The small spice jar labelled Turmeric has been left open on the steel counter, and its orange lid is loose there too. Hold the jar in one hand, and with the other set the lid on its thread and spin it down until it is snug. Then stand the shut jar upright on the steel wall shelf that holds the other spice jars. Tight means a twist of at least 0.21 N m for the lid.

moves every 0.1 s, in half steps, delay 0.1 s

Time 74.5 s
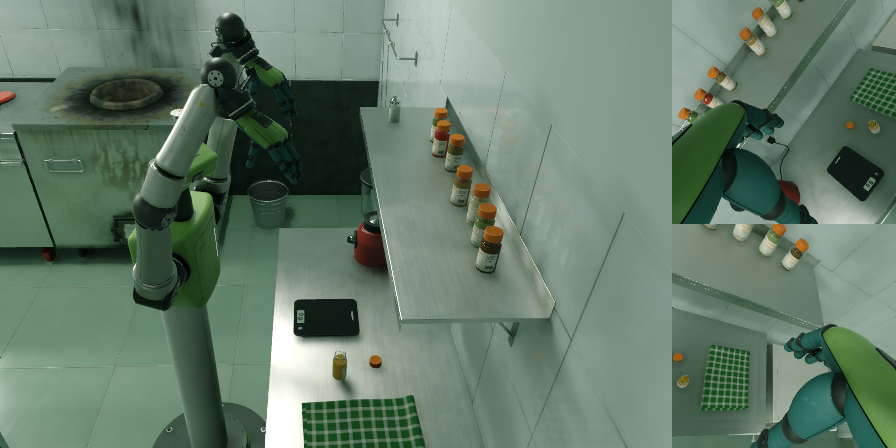C536 R468651506500600499593500464096t515488623i521606624m504606625r487607622l472604602e402673497 L459652578500600501407500536096t515512623i521394624m504394625r487393622l472396602e421671635

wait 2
Li501500500r500511501l500502501
Li502500500m501500500r500542494l502524507
Lm502500500r502564467l506554496
Lr503552448l507562468
Li501500500r502525456l504539454
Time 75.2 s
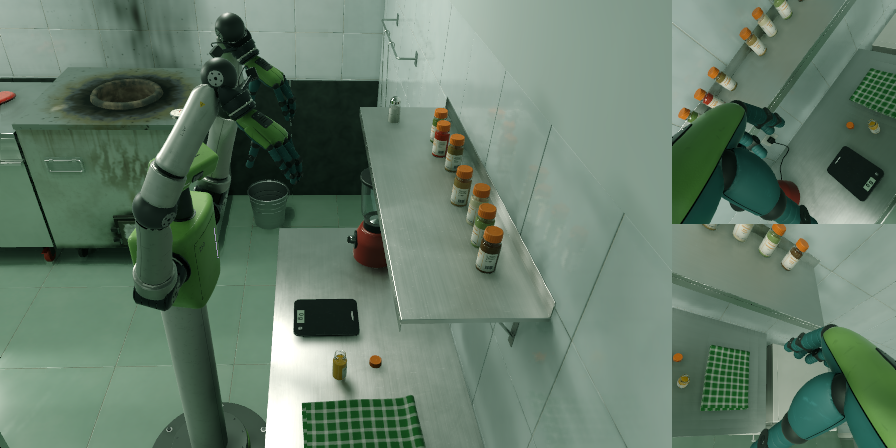C536 R468651506500600499593500464096t515488623i521606624m504606625r487607622l472604602e402673497 L459652578500600501407500536096t515512623i523395624m505394625r488436614l474422609e421671635

Ll502512462
Lr500500495
Li500502501r500499495l501499494
R504512500502502497500t500506501i500494501m500494500r500494500l500496502 L507516500t500494501i500509501m500506500
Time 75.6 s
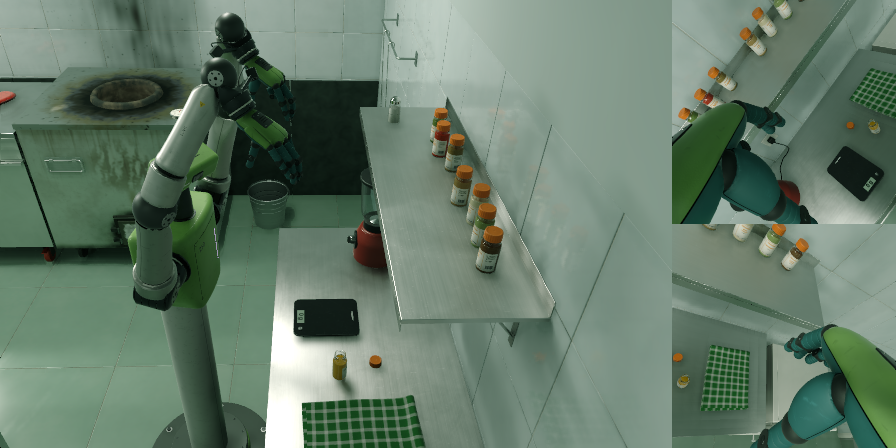C536 R468651506500600499593500464096t515488623i521606624m504606625r487607622l472604602e402673497 L459652578500600501407500536096t515512623i524395624m506394625r490461571l479461562e421671635

R510534499506504494500t500511501i500489501m500488500r500488500l500491504 L517538499t500489501i500514501m500512500l500500499
R515554498510506492500t500508501i500491501m500488500r500488500 L527562498t500488501i500512500m500512500
R519568500512506489500t500506500i500495500m500495500r500495500 L534578498t500494500i500503499m500510500
R521582501513508487500t500502500i500499500r500497500l501497502e483544407 L540590499t500494500i500502500e532524565
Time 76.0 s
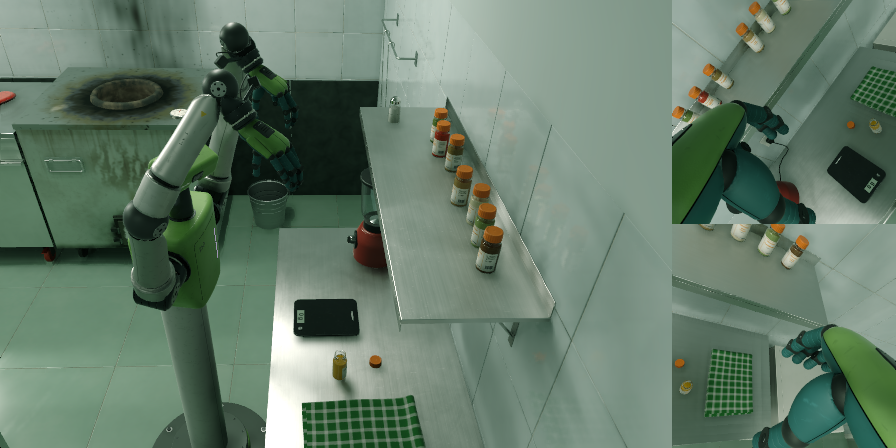C536 R470658506504600503592498462084t515497624i521596626m504596625r488596622l472597606e398676488 L462659578500600501407500536081t515502624i524408626m506404625r490460567l479461560e425673643

R523590500516510486500t500512501i500494501m500498500e504558403 L544596497t500494500i500503500m500502500r500500499e531526560
R524592499517510485500t500502500i500498500e520568407 L544600497t500486501i500508501m500505500r500500497l500500498e534528552
R524590499517510485500t500509500i500496500l500499500e523570418 L544598497500498500500t500499500i501500500m500501500r500500499l501500500e534530544
R523592500516510486500t501516499i500492500m500495500e516568430 L543598499i500498500e532530539
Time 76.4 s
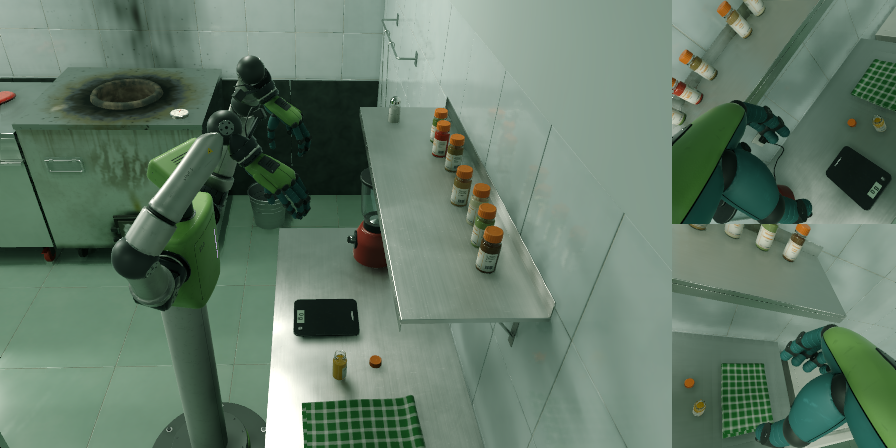C536 R475677507516598513589492455073t515505625i521591626m504593625r488593622l473594607e398688467 L471680578500600501407500536068t515494625i524412626m506410625r490460566l479461559e433679656

R523594500516510486500t500497500i500501500m500499500e515568439 L544600497r500500501l500500501e533530535
R525592501516508486500 L544598497r500500501e531530529
R525592501516508486500m500502500 L544598497e532530525
R523592500514510485500 L543598496e531530519
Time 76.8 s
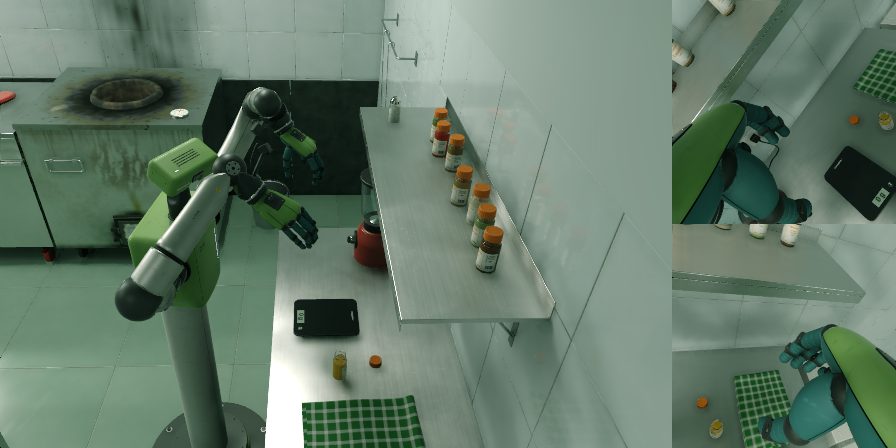C536 R481697507528593523584488447069t515506625i521590626m504591625r488593622l473590609e400703453 L481703577500600501407500536071t515496624i524410626m506410625r490460566l479461559e440685664

R523592500514510485500 L544598494499498502500e531528515
R523594500517510485500 L545598493e532528508
R522596499517510485500 L546600491e536528503
R521594501517510485500 L543598487e537528497
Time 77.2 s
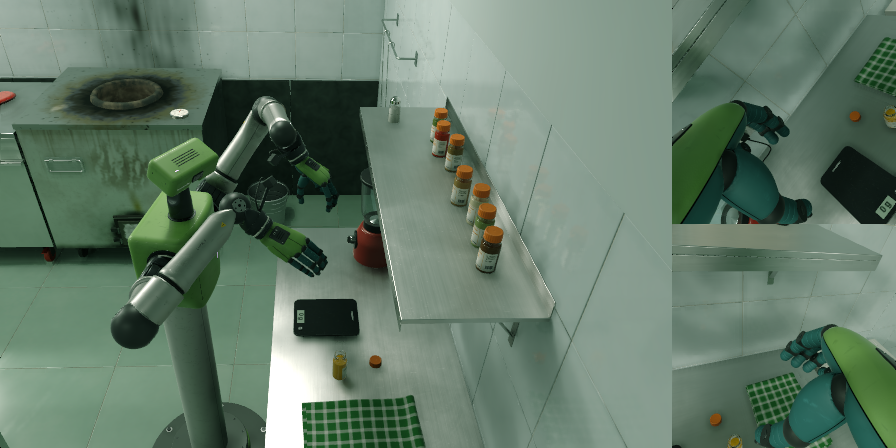C536 R487717508541586531578484440075t515502625i521592626m504592625r488593622l473590609e399714445 L490724576499600501406499535071t515496624i524410626m506410625r490460566l478461559e447692666

R521594501516510486500 L543596484499498497500e536528492
R519598500514510485500 L546598484e537528486
R517598499515510483500 L546600479e539528479
R516598501518512483500 L545598476e540528473
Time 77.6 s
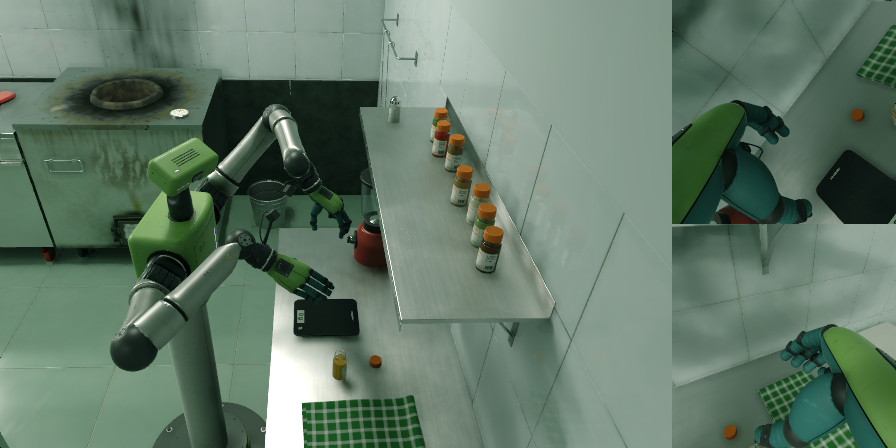C536 R492738508553577537572483432075t515502625i521592626m504592625r488593622l473590609e398725440 L500746573500600501406500534071t515496624i524410626m506410625r490460566l478461559e455698664

R513598501517512485500 L545596474e542530467
R511598502515510483500 L547596470500498500500e543534461
R511598502516510482500 L544594466e544536457
R509598501518512483500 L544592464498498499500e541538453
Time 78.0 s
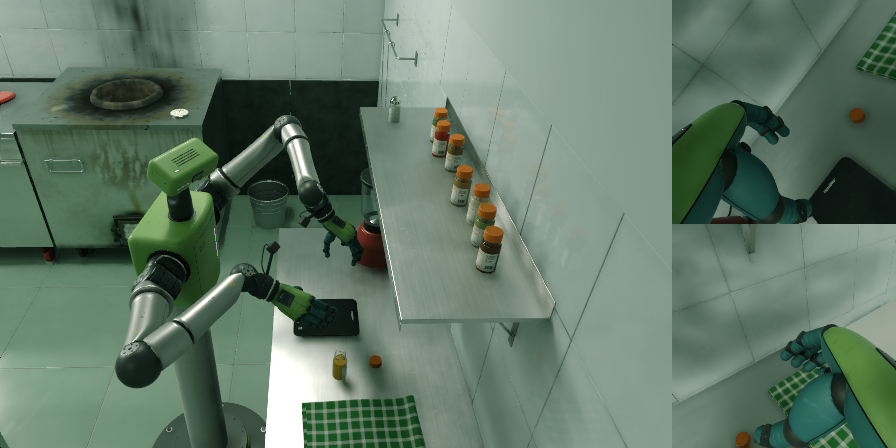C536 R495759509565564541564484425075t515502625i521592626m504592625r488593622l473590609e400735437 L510768567500600501406499534071t515496624i524410626m506410625r490460566l478461559e465705657

R505598503518512483500 L543590461e542542448
R502594504515510483500 L543586458e539544444
R499592502515510483500 L542582455500498500500e537546441
R496582502515510483500e531570503 L536572457e530544444
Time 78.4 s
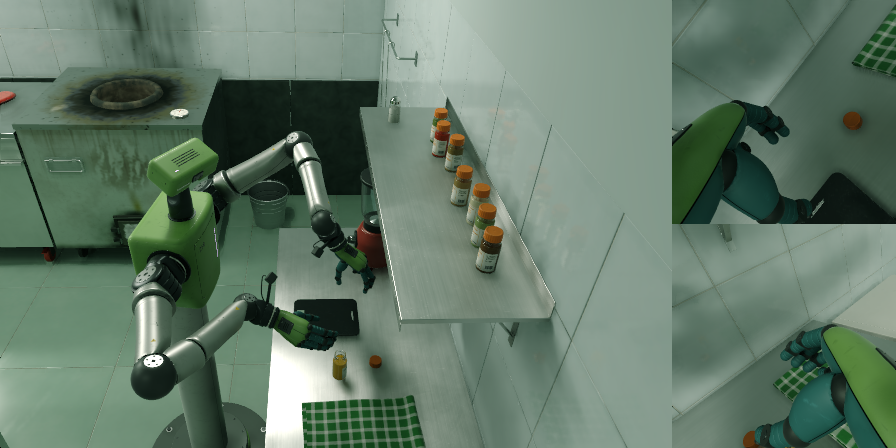C536 R497780509575550542555486418075t515502625i521592626m504592625r488593622l473590609e407744437 L519787558500600501406499533071t515496624i524410626m506410625r490460566l478461559e474714646

R496564502513508487500e512588500 L529556464498498499500e524540458
R494550501508506491500e494590499 L522540472e521546473
R494548501507504493500e486590500 L520538475e521550478
R494550501508504491500e481588504 L521540473e517542473
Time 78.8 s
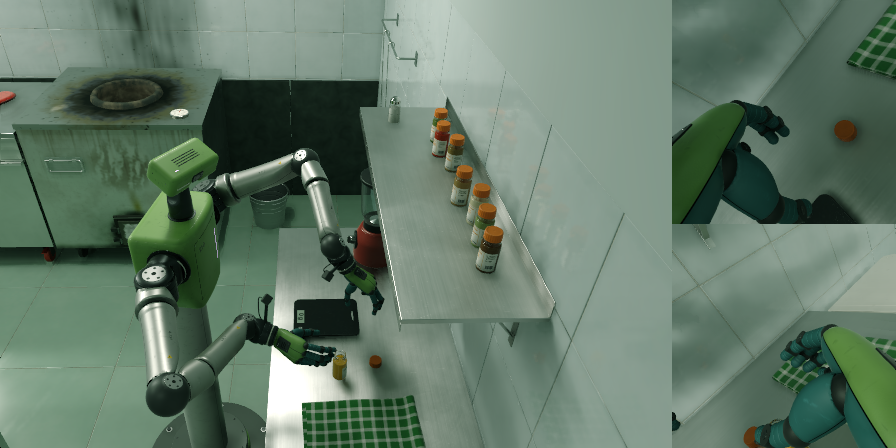C536 R496794510582538542549489413075t515502625i521592626m504592625r488593622l473590609e410761438 L526801550499600500405499532071t515496624i524410626m506410625r490460566l478461559e480724636

R493550503510506492500e476590508 L521542473
R493550503510506492500e470590514 L521542473501498498500
R493550503508504491500e463588517 L522542472
R492552502508504491500e456590522 L522544469498498499500
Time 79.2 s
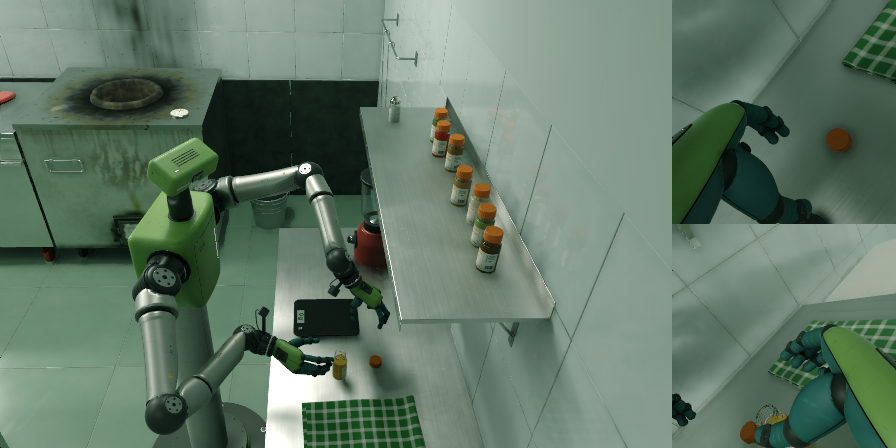C536 R496804510586530541545492411075t515502625i521592626m504592625r488593622l473590609e405780439 L530810544500600501405499532071t515496624i524410626m506410625r490460566l478461559e482732629

R492556505510506492500e448596531 L524548470
R493558503511506490500e439598542 L525550468
R493558503511506490500e428600552 L526550466
R491560504511506490500e417604569 L527552465
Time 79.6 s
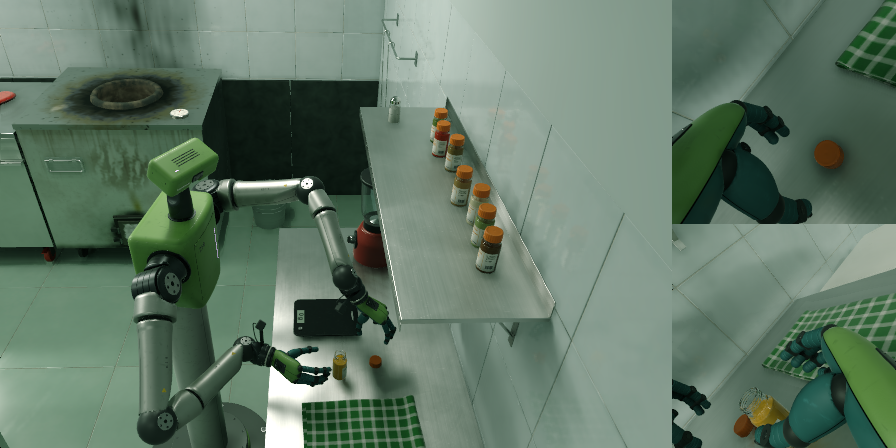C536 R495815511590521539541496409075t515502625i521592626m504592625r488593622l473590609e394800446 L535820537500600500405500531071t515496624i524410626m506410625r490460566l478461559e484741620

R491556504508506491500e416594577 L524548470e501564465
R492548502508506491500e421580581 L520540475e499566476
R494532501506504494500e447552559 L514526485500498500500e498544485
Re479520527
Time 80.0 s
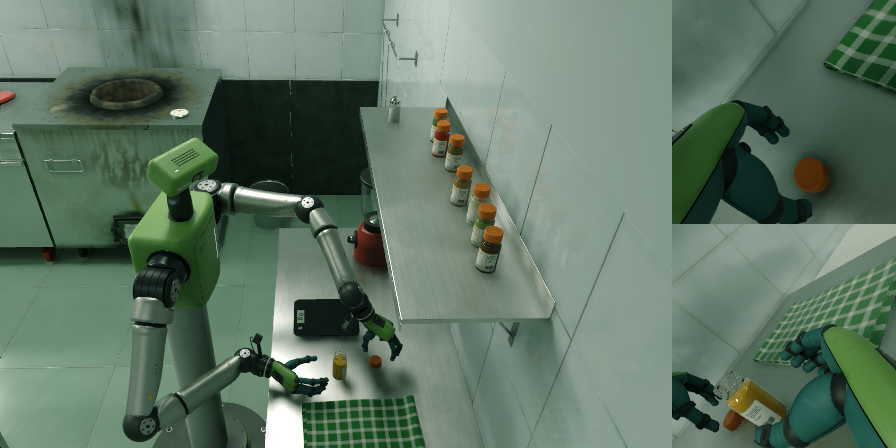C536 R493826511593511536537499407075t515502625i521592626m504592625r488593622l473590609e377820462 L541830530500600500405500531071t515496624i524410626m506410625r490460566l478461559e484754612

hold
R500500500
R500500500i500501500m500499500r500499500l499499500 L500500500t500498500m500501500
R514492508t500503500i500497500m500495500r500495500l499496501e504516519 L493504500t500494500i500504500m500505500
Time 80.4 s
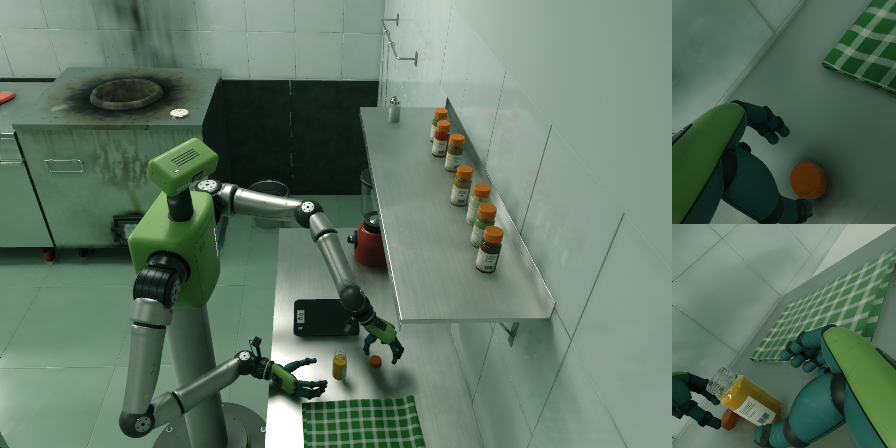C536 R493828511593510536536500407075t515502625i521592626m504592625r488593622l473590609e374823465 L541832530500600500405499530071t515496624i524410626m506410625r490460566l478461559e483756611

R533480518l499496500e511536547 L482510498e502510508
R546482524m500495500r500495500l499499499e518548565 L481514500t500495500i500504500m500505500e503518511
R551490525t500503500i500497500m500495500r500495500l499502499e523548573 L486518500t500495500i500504500m500505500e502520508
R546498521t500503500i500497500m500495500r500495500l499503498e523540569 L491518499t500495500i500504500m500505500e501520506
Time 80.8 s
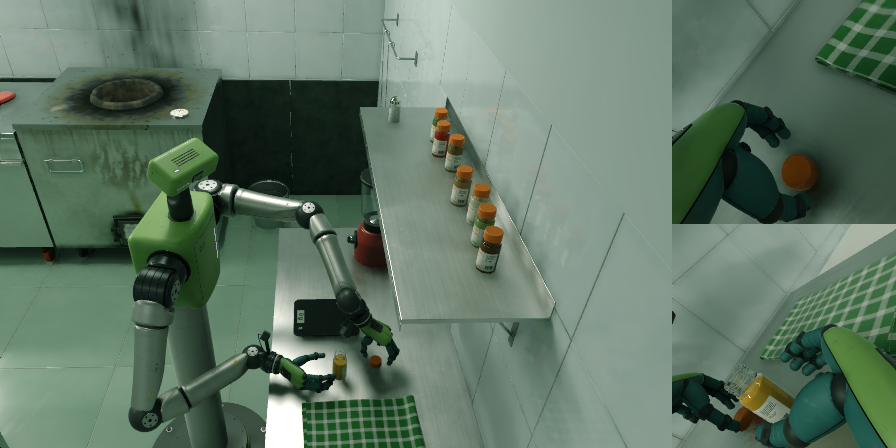C536 R501825515593510536536500407069t515504625i521589626m504587625r488588622l473582611e376829474 L538834530500600500405500530060t515490624i523414626m506416625r490460566l478461559e484758613

R539504517t500503500m500495500r500495500l499507498e520530559 L496514500i500505500m501505500e500520504
R529506511t500503500i500497500m500495500r500495500l499508498e517520541 L498510499t500496500i500505500m501505500e500518504
R519506507t500503500i500497500m500495500r500495500e515510521 L500508500t500496500i500505500m500505500e501516503
R510504504t500504500i500497500m500495500r500495500 Lt500496500i500505500m500505500e501512503
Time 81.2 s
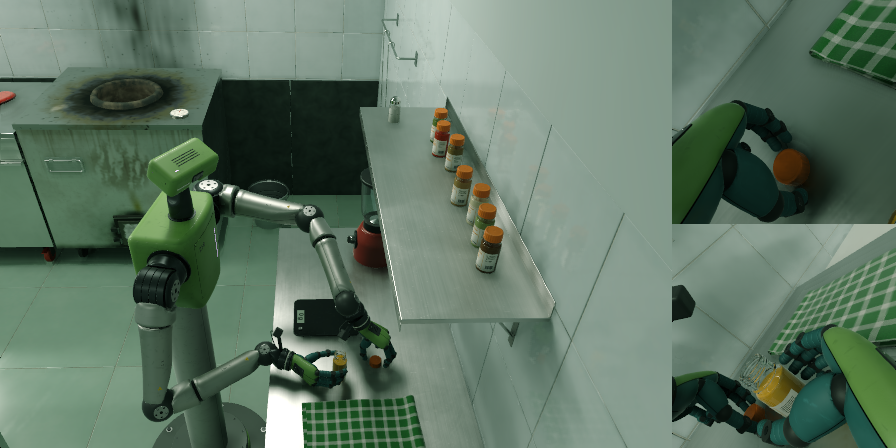C536 R509825518593510536536500407060t515508625i521586626m504580625r488581622l473587610e381836486 L537837530500600500405500530049t515485624i523420626m507422625r490460566l478461559e484762614

Ri500497500m500495500r500495500l500502499 L500502500t500496500i500505500m500505500
Rt500504500i500496500m500495500r500495500 Lt500496500i500505500m500505500
Rt500504500m500495500r500495500 Lt500496500i500505500m500505500
Rt500504500i500496500m500495500r500495500 Lt500496500i500505500m500505500
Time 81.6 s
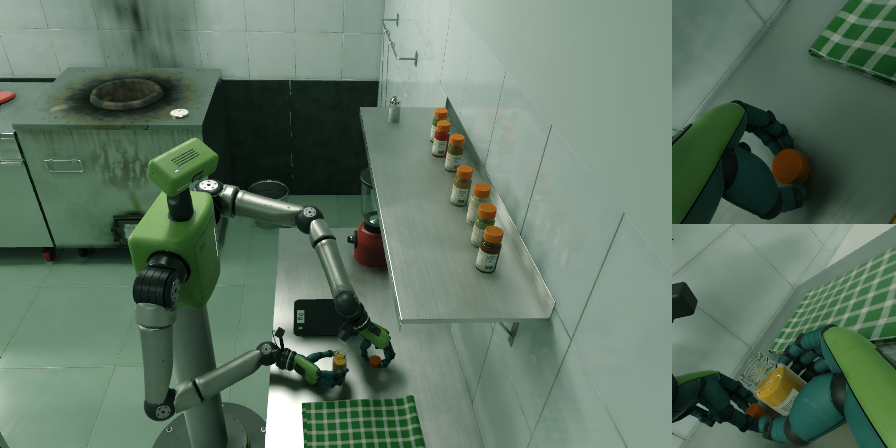C536 R509826518593510536536500407051t515512625i521581626m504575625r488575622l473587610e382837487 L537837530500600500405500530038t515480624i523426626m506428625r490460566l478461559e484764614

Rt500504500i500495500m500495500r500495500 Lt500496500i500505500m500505500
Rt500504500i500494500m500495500r500495500 Lt500501500i500506500m500500499
Rt500505500i500494500m500494500r500495500 Li500506500
Rt500500499i500494500m500499500r500495500 Lt500490498i500504499m500505498r500500499
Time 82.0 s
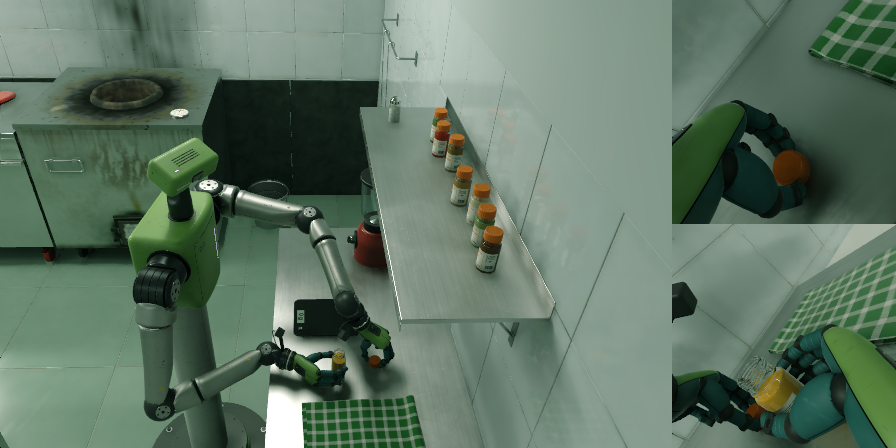C536 R509826518593510536536500407042t515515625i521576626m504569626r488569622l473587610e382837487 L537837530500600500405500530035t515481625i524432626m506430625r490460566l478461559e484763614

Ri500493499r500500499 Lt502476494i499508497m499511497r500500497l501500498
Ri500493499m500501499r500501500 Lt502477495i499507498
Rt500501500i500494499 Lt502480496i499508498r500500497l501499497
Ri500496500 Lt502477494i499510497m500512496r500500497
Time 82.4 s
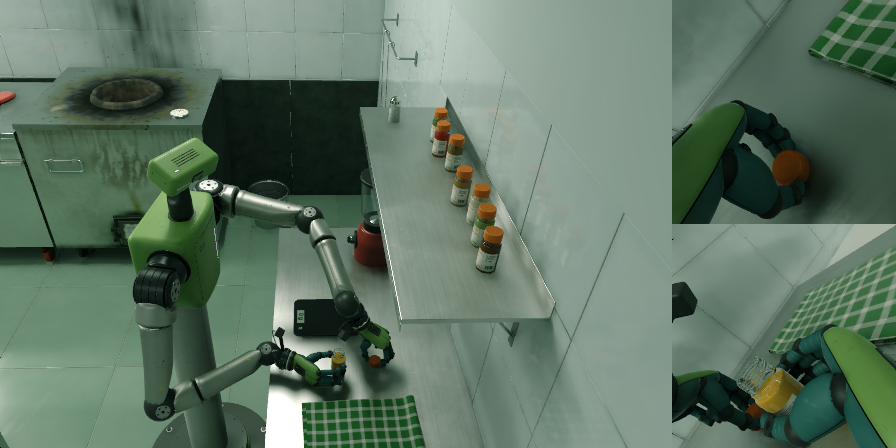C536 R509826518593510536536500407039t515514624i521568625m504569625r488569622l473587610e382837487 L537837529500600500405500530031t515478624i524432625m506431625r490460564l479461558e484763614

Rt500511499m500497499r500498500 Lt502475493i498512496m500513495l501500498
Rt502525495i500491497m500493498r500497499l500503499 Lr500500497l500500498
R500492500t503536490i499485495m500490497r500495499l500502499 L499488502500496500500l500500498
R500484500t503535490i499483494r500494498 L498470503500490500500i499511497m500513496r500499497l500500498
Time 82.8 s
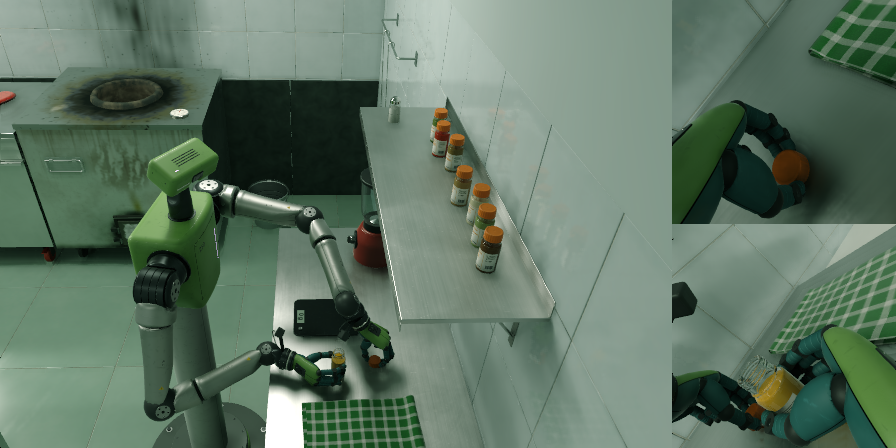C536 R509826518593510536536500407035t516518624i521567625m504568625r488568622l473587610e382837487 L537837530500600500405500530031t516478624i523432625m506431625r490460561l479460555e484763614

R500474500t502535490i499481494m500489497 L497448505500486500500
R500466500 L494432506500482500500r500499497l500499498
R499462506m501489497l499503499 L493416507500476500500e502448501
R497462517t501535489 L490406508500474500500t502472492i498512497m499514495r500499498l500499498e498440496
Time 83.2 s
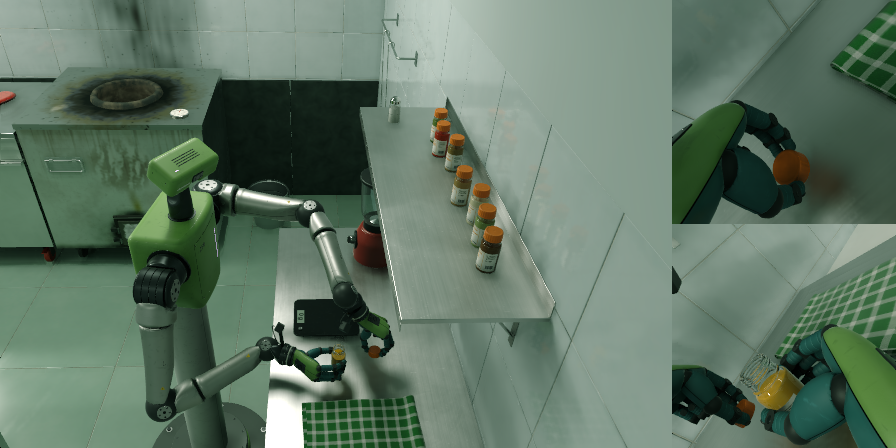C536 R509820519593510536536500407034t516518624i520567625m503567625r487567621l473585610e383836486 L536824531500600500402500518031t516478624i524433625m507431625r490459558l478460553e484758615

R494466532499498502500 L489400510502472501500t502469490i498514496m499516494l500499499e496440495
R490472546497498501500 L487394513502468501500t503465488i498516495m499518493r500499499l500499499e493440493
R487480555498498499500e511510528 L482400517500466500500r499498499e492442495
R485486559498496499500e509512531 L477412521500466500500e489448498
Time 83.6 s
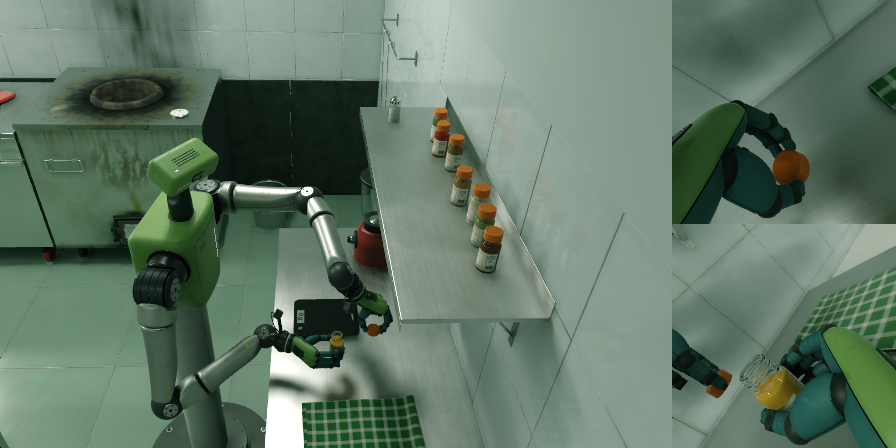C536 R507813526592511536537499407033t516518624i520567625m504567625r487567621l473585610e386837489 L534802533501600500400501495030t515478624i524433625m506431625r490458556l478458551e483745614

R484490563e507512538 L471424527502464501500i497516495e492454502
R484492563 L467438534501464503500e491460506
R486492564498496499500 L463450541501464503500
R486494564 L458462545502464501500
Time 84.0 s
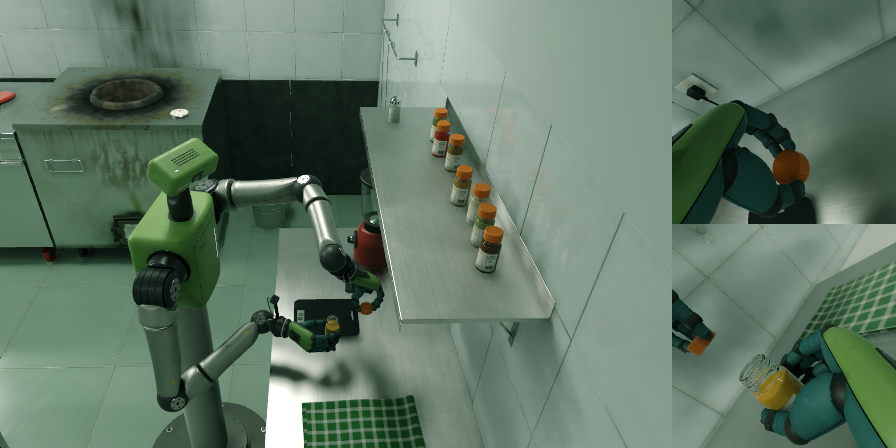C536 R504811540592511538538498408033t516518624i520567625m504567625r487567621l473585610e388840497 L527786540500600499405500469030t516477624i524433625m506431625r490457556l478458551e481734615

R486498560497498501500 L455474545502464501500
R486498557t500535489r501496499e504506538 L452482550500462500500
R486498553500496500500 L451492552500464500500e496474526
R488496549500496500500 L448498553501464503500e488458523
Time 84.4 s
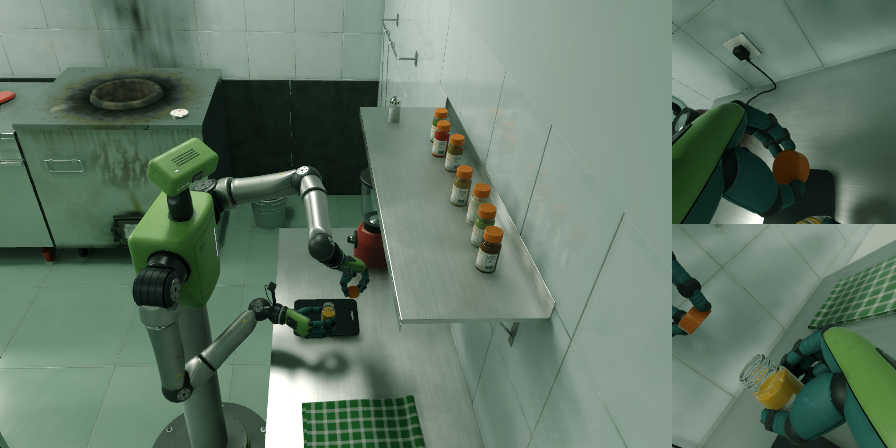C536 R501810553591512539540496408033t516518624i520567625m504567625r487567621l473585610e388842506 L517781550501600499417501444030t516477624i524433625m506431625r490457556l478458551e481730620

R489496547 L447502554501464503500e482448522
R490498543498498499500 L449502555501466503500e478446520
R490498539 L455502550501470503500e479452518
R492498535500498500500 L459504543502472501500e480458513
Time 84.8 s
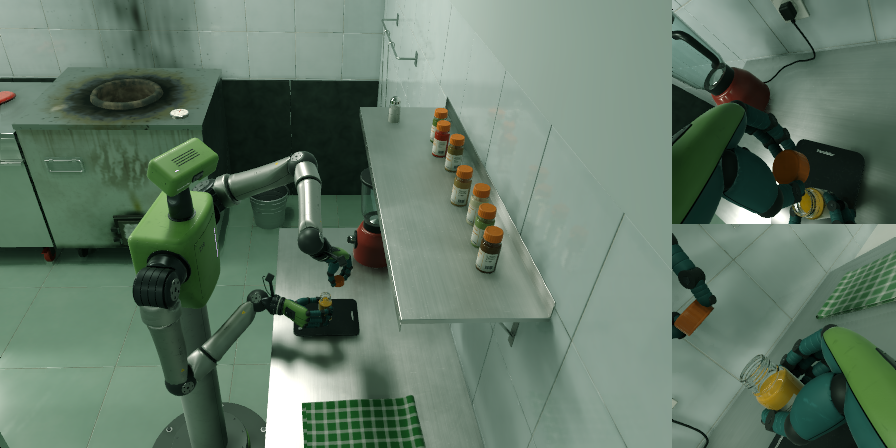C536 R499810563590512541542495409033t516518624i520566625m504567625r488568621l473585610e389843513 L506781562501600499434500425030t516477624i524433625m506431625r490457556l478458551e477719626

R492498532 L464504539502474501500e480462509
R492498528499498502500 L468502532501478503500e479464508
R494498525 L474500526501482503500e483474508
R497498520 L480500521500486500500e492488509
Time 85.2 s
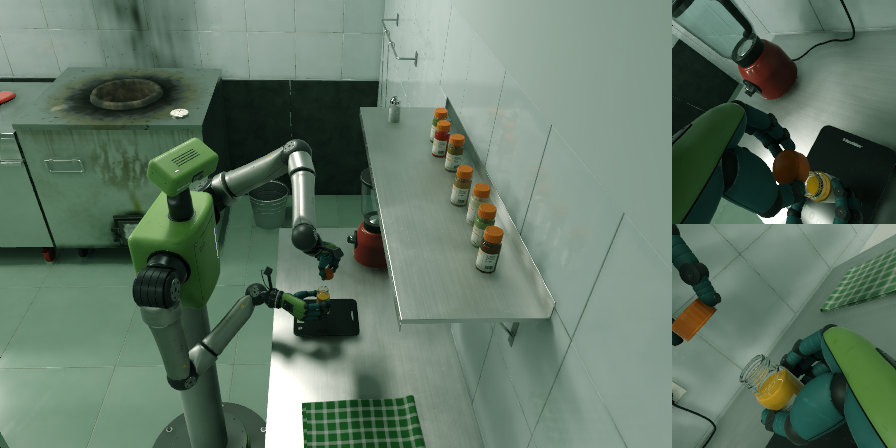C536 R497809570590513542543496410033t515518624i520566625m504567625r488568621l473585610e389843518 L498781570501600500449500414030t516478624i524433625m506431625r490457556l478458551e473710628

R499498513 L487502513500492500500e497496508
R499500506
L499500502
L500500500m500519492
R498500499498500499500t499535489m500489496
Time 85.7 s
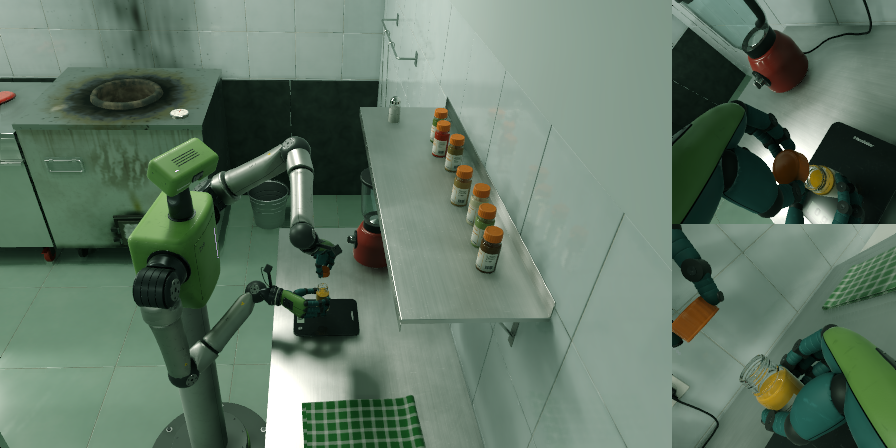C536 R496809572590513542543496410033t515518624i520566625m504567625r488568621l473586610e390843520 L496781573500600500453500412030t516478624i524433625m506431625r490457556l478458551e472708630

L492516502501500494500t502470490i498513496m499516493
R500498500499500502500 L482538506503498483500t501475493i499511497m499514495
R500498500 L481548504503498476500
L487546501499500471500
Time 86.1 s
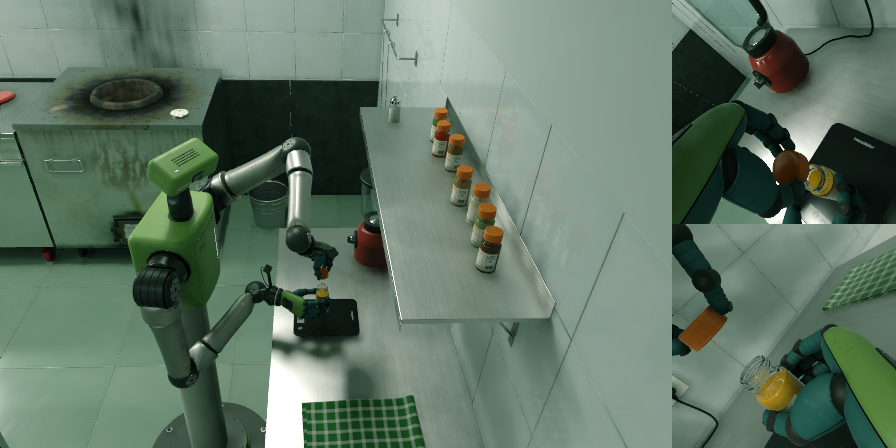C536 R496809572590513542543495410033t514518624i520566625m503567625r488568621l473586610e389843520 L494785573506600501454504411031t515478624i523433625m506431625r490457556l478458551e472709629

L493540500499500478500
L497528501
L500520500
L503512499500500500500
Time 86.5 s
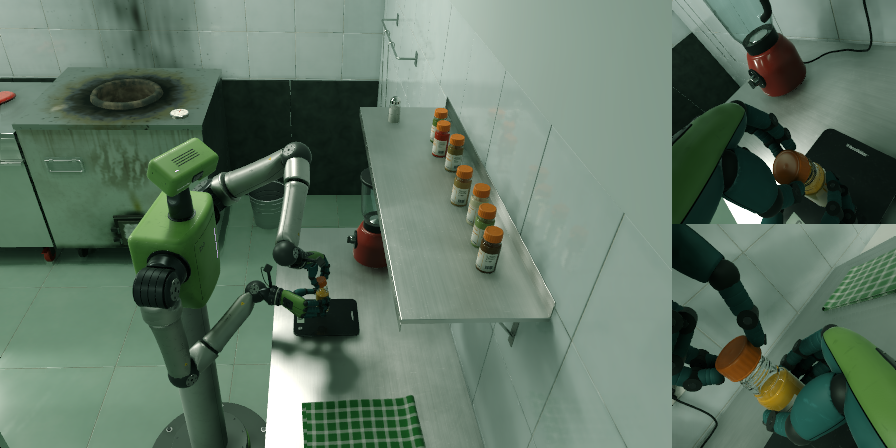C536 R496809572590513542543495410033t514518624i520566625m503567625r488568621l473586610e389843520 L493794573521598501455511411031t515478624i524433625m507431625r490457556l478458551e473711624

L506506499
L513502499501500503500
L513504499500500514500
L510506499501500524500
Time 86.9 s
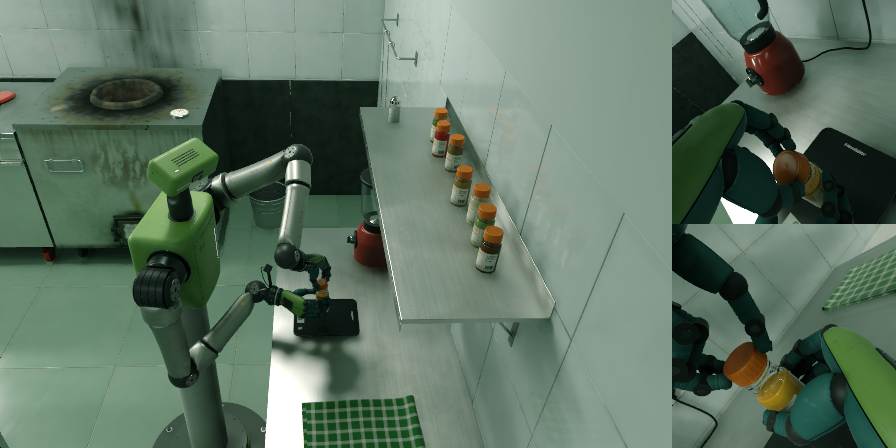C536 R496809572590513542543495410033t514518624i520566625m503567625r488568621l473586610e389843520 L495795573520598502455511411031t515478624i524433625m507431625r490457556l478458551e474712624

Rt502535489i501482494r500496499 L507508500501500529500t503475492i498510497m499514494e507512511
L506508499501500529500
L503506499500502519500
hold
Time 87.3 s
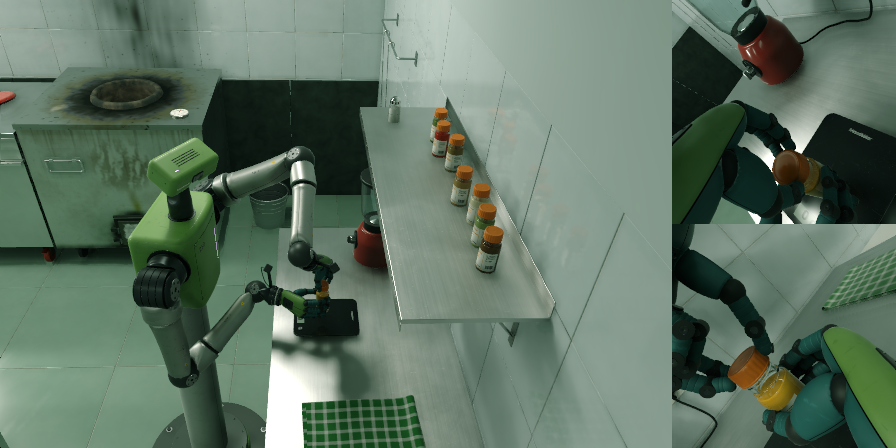C536 R496809572590514542543495410033t514518624i521566625m503567625r487568622l473586610e390843520 L495797573500600503454502411031t515478624i524433625m507431625r490457556l478458551e476715626

hold
hold
L500504500
L500508500
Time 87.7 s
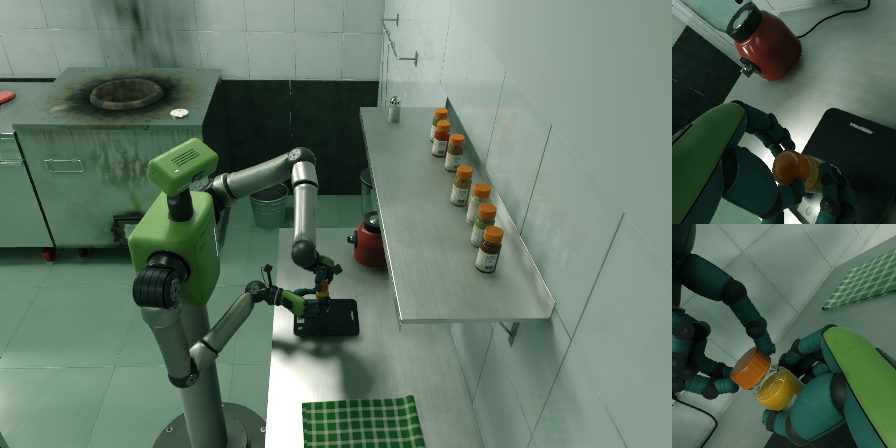C536 R496809572590514542543495410033t514518624i522566625m503567625r487568622l473587610e389843520 L495797573497600502453501412031t516478624i524433625m507432625r490457556l478458551e476716626

L501508498
hold
R499498502500498500500 L500502500500506500500t503473492i498511497m499515494
R499498502500496500500 L500502500500516500500t503470490i498513496m499517493
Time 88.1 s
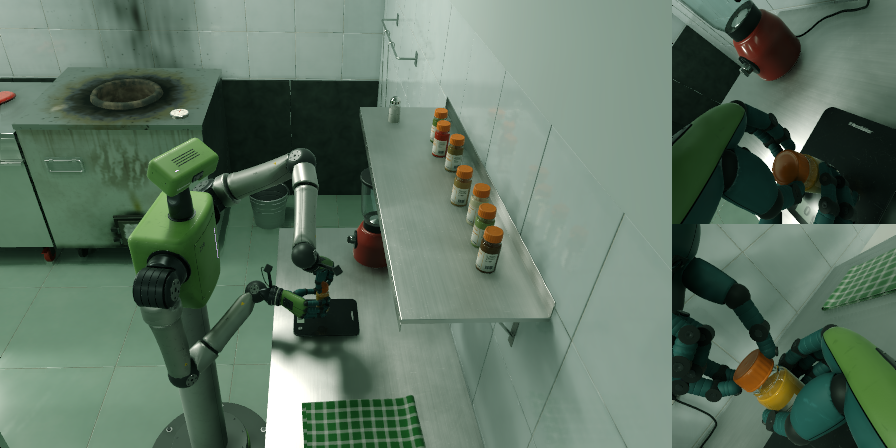C536 R496809572590514542543495410033t515519624i522566625m503567625r487568622l473587610e389843520 L496799573497600502453501412031t515478624i524433625m507432625r490457556l478458551e476717626

R500498500500494500500 L501502498500532500500t504467489i498515496m499518492
R500498500500490500500 L501502498500546500500t503465488m499519492
R500498500498486499500 L501502498500558500500
R501498498498484499500 L501502498501568498500i498515495e493486541
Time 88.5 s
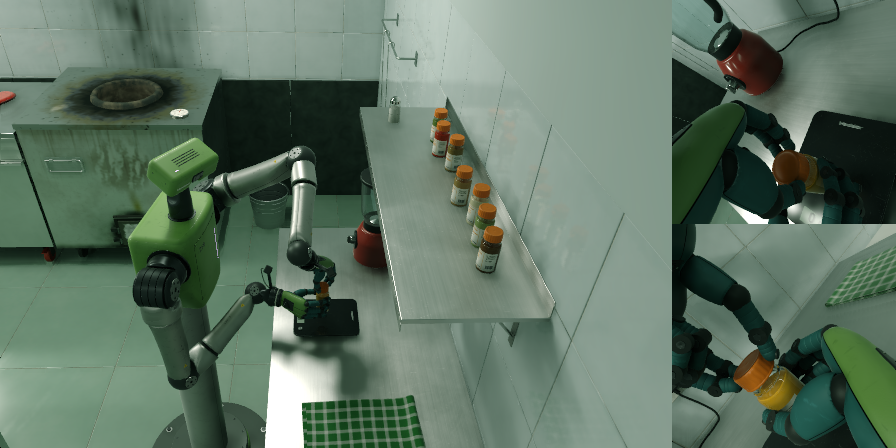C536 R496809572587514547548496412033t515519624i522567625m503567625r487568621l473587610e390843516 L496799573498600503431501428030t516478624i523433625m506432624r490457556l478458551e476715631

R501498498500484500500 L501502498501572498500e491488549
R501498498500484500500 L501500498500572500500e493494557
R501498498500484500500t502535489m501488495 L503500499500570500500e493500564
R501498498498484499500 L501500498500572500500e491504567
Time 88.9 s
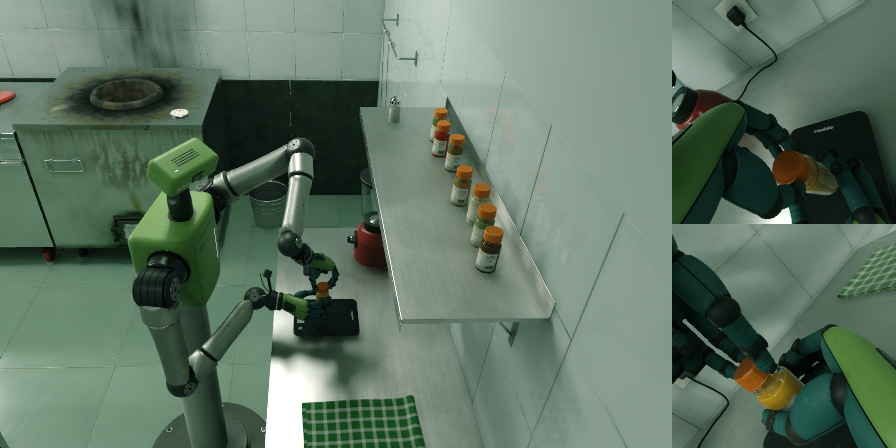C536 R497809572582514556557496418033t515519624i522567625m503567625r487568621l473587610e391842511 L496799573500600504405501468030t516478624i523433625m506433624r490457556l478458551e475714640

R500498500498484499500 L500502500500572500500t502468489i499512496m499516493e491508572
R500498500500484500500 L500502500498570499500t502464487i498514496m499517492e489514571
R501498498501484498500 L501500498498572499500e488518573
R499498497500484500500 L501500498500572500500e485520569
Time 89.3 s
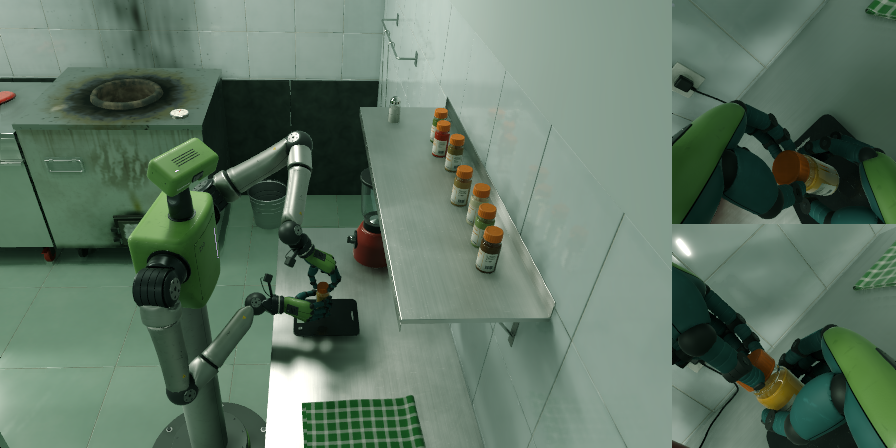C536 R497809573574514565566495425033t516519624i522567625m504567625r487568621l473587610e393841503 L496799572502600504402501521030t516479624i523433625m505433624r490457556l478458551e473715654

R501498498500484500500 L502502501500570500500e485518561
R501498498500484500500 L502502501498570499500e484516552
R500500500498486499500 L502502501499570502500
R501498498498486499500 L500502500499568502500t500465488
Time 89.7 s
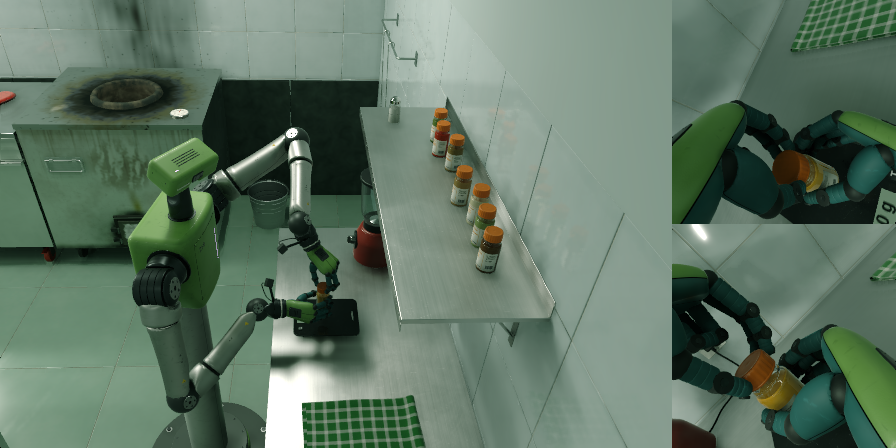C536 R497809573566514574575496434033t516519624i522567625m504567625r487568621l473587610e395838494 L495799572504600503428501570030t517478624i523433625m505433624r490457556l478458551e469718667

R501498498500486500500 L503500499498564499500
R501498498500486500500 L503500499498560499500e507548526
R500498500500486500500 L501500498499562502500e520586529
R500500500500484500500 L500502500499568502500e523600519
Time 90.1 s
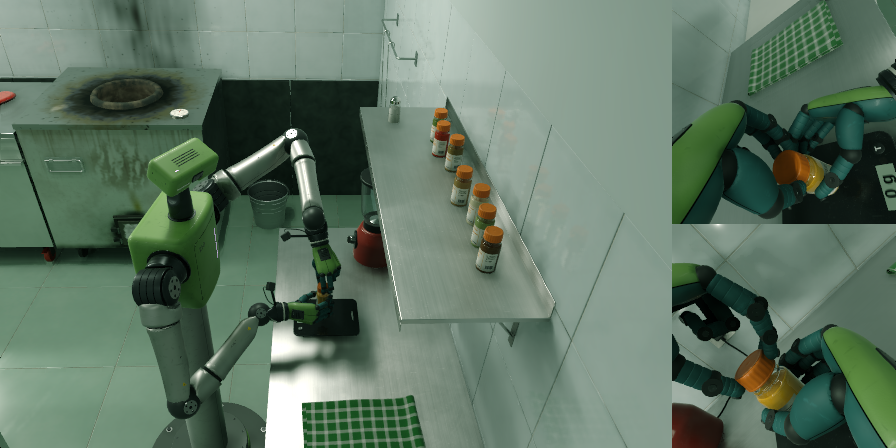C536 R497809573558514580581495442033t516519624i522567625m504567625r487568621l473587610e398835488 L495799572505600501469500595030t517478624i523433625m505433624r490457556l478458551e469724673

R502500501500484500500 L502502501499570502500
R500500500500484500500 L500502500499572502500t499465488
R500498500500484500500 L498502499499574502500
R500498500500484500500 L498502499499572502500e527536460
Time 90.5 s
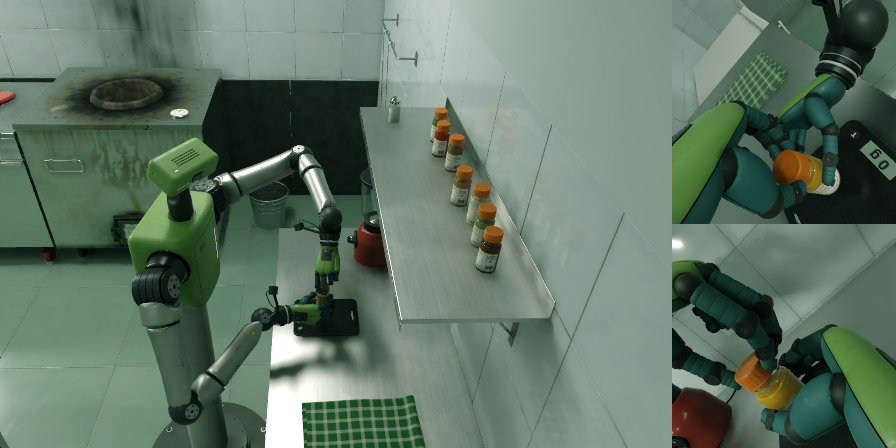C536 R497809573548514586587495452033t516519624i522567625m504567625r487568621l472587610e402831480 L495799572505600499522500598030t517478624i523433625m505433624r490457556l478458551e474742674

R502498501501484498500 L498500499501572503500e526524450
R502498501501484498500 L498500499501572503500t498465488e528520444
R501498498500484500500 L498502499501572503500e525516440
R501500498500484500500 L498502499502566501500e523512441
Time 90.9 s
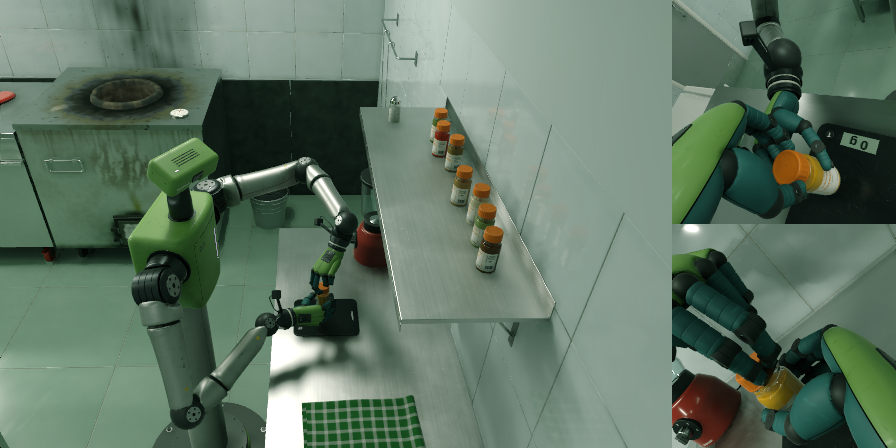C536 R497809573538514591592495462033t516519624i522567625m504567625r487568621l472587610e405826474 L495799572503600497569500573030t516478624i523433625m505433624r490457556l478458551e479748665

R502500501500486500500 L498500499502560501500e518508445
R502498501498488499500t500535489i498481494r501497500 L497500501501556503500e516504448
R501498498498490499500 L498500499501550503500e512502454
R501500498500492500500 L498500499502542501500e509496459
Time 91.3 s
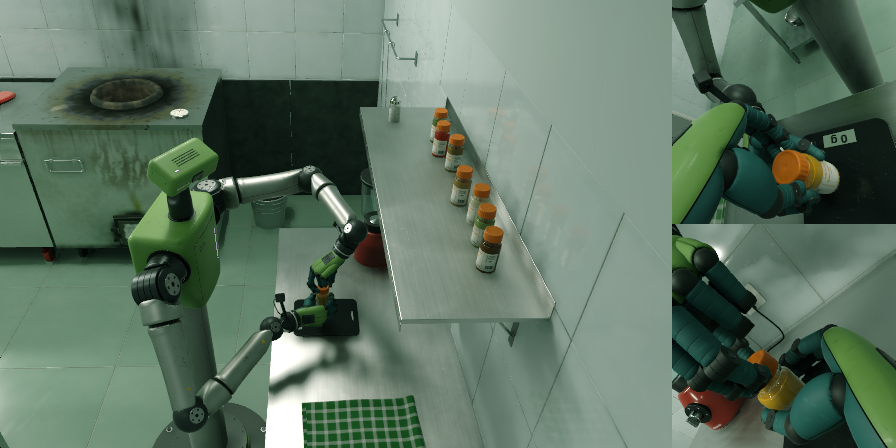C536 R497809574528514595596495472032t515519624i522566625m504566624r487568621l473587610e409821468 L495799572501600496594500534030t517478624i522432625m505433624r490457556l478458551e483749654

R502500497500492500500t504530489i499480493m501486495r500494499 L499500502502536501500e506488468
R500500496500494500500t505523492i500479493r500496499 L499502502502528501500
R503500495500496500500 L499502502503518499500
R502498497t505521492m500496500r500497499l500501500
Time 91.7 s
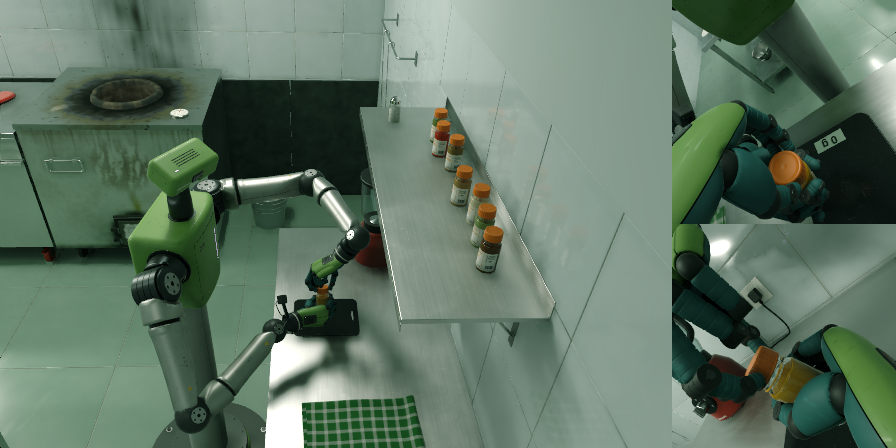C536 R496809574523514596597495477008t512534621i520559623m505555621r488563621l473587610e411818466 L495799572499600495600501508030t512477624i522433625m505431624r490457556l478458551e484748647

hold
hold
Rt505523491m500499499r500499500
R499498497500498500500t506522491i497481492r500499500 L499502502503506499500
